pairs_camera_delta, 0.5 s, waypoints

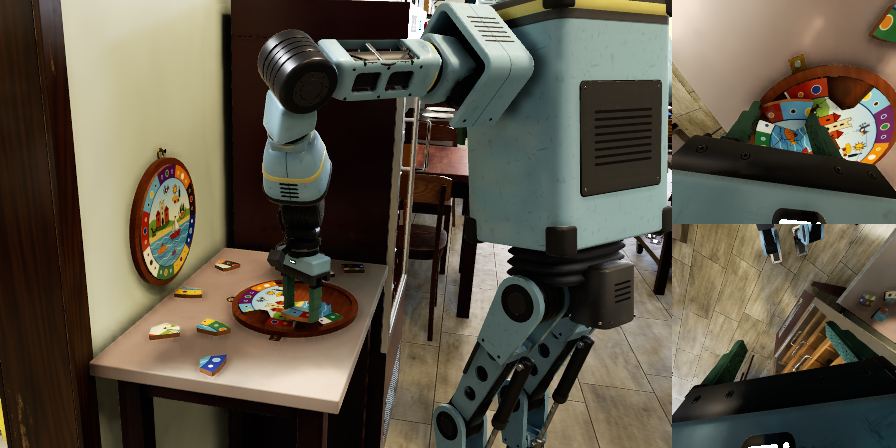R 360 -215 1538, -4 95 30, -85 13 -52, 110. L -69 169 1211, -4 96 29, -70 -23 67, 63. Base. Camera 569, 4 -95 -30

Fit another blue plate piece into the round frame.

R: position x=+0 y=+0 z=+0 | L: position x=-83 y=-3 z=+20 rotation rx=-0.4 ry=+16.4 rz=+5.1 grip=-4 | base forward=+0 left=+0 turn_left=+0.0
